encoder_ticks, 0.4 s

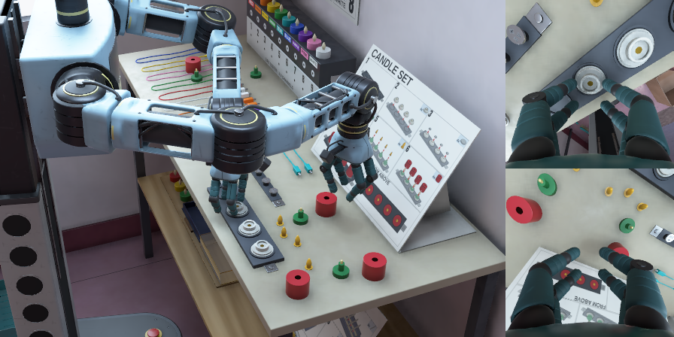R joints 88 28 -93 69 90 -86 -89, 575 -164 110, 0 0 -100, -63 77 0, 25, tips 19 -21 131, 19 21 131, -19 21 131, -19 -21 131. L joints 78 4 -100 98 -104 81 -18, 339 -74 31, 0 0 -100, -40 -91 0, 34, tips 19 25 131, 19 -25 131, -19 -25 131, -19 25 131. Torso joints 678. Base. Camera 207 -1400 1015, 11 82 -56, 99 -14 0
3049,2366,989,2831,3069,1073,1041,25,19,-21,131,19,21,131,-19,21,131,-19,-21,131,2935,2095,912,3162,867,2972,1843,34,19,25,131,19,-25,131,-19,-25,131,-19,25,131,678,0,0,2048

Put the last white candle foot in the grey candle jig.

3049,2366,989,2831,3069,1073,1041,26,19,-21,131,19,21,131,-19,21,131,-19,-21,131,2970,2182,936,3265,892,2998,1849,34,19,25,131,19,-25,131,-19,-25,131,-19,25,131,678,0,0,2048
